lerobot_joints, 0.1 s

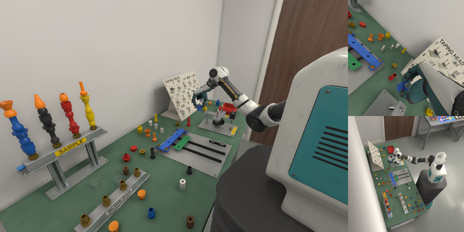R joints 37 26 91 40 -92 -20, 572 -346 140, 0 -1 -100, 91 42 -1, 19, tips 15 28 125, 24 62 125, 5 64 126, -10 43 56, -22 42 51. Torso joints 378. Base. Camera 22 360 510, 67 -60 -44, -67 -74 -1
{"j1.pos": 37.0, "j2.pos": 26.0, "j3.pos": 90.6, "j4.pos": 40.2, "j5.pos": -92.2, "j6.pos": -20.1, "grip.pos": 20, "thumb_x.pos": 14.5, "thumb_y.pos": 28.4, "thumb_z.pos": 124.5, "index_x.pos": 23.6, "index_y.pos": 62.0, "index_z.pos": 125.3, "middle_x.pos": 5.3, "middle_y.pos": 63.8, "middle_z.pos": 126.2, "ring_x.pos": -10.0, "ring_y.pos": 42.6, "ring_z.pos": 55.8, "little_x.pos": -21.9, "little_y.pos": 42.2, "little_z.pos": 50.8, "t1.pos": 377.7, "forward.pos": 0.0, "left.pos": 0.0, "turn_left.pos": 0.0}

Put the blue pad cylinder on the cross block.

{"j1.pos": 36.0, "j2.pos": 28.4, "j3.pos": 91.1, "j4.pos": 42.1, "j5.pos": -91.4, "j6.pos": -19.1, "grip.pos": 4, "thumb_x.pos": 16.1, "thumb_y.pos": 54.4, "thumb_z.pos": 115.6, "index_x.pos": 21.8, "index_y.pos": 50.8, "index_z.pos": 121.3, "middle_x.pos": 5.2, "middle_y.pos": 48.7, "middle_z.pos": 120.0, "ring_x.pos": -10.2, "ring_y.pos": 42.8, "ring_z.pos": 55.6, "little_x.pos": -21.6, "little_y.pos": 42.2, "little_z.pos": 50.8, "t1.pos": 377.7, "forward.pos": -0.1, "left.pos": 0.0, "turn_left.pos": 0.0}
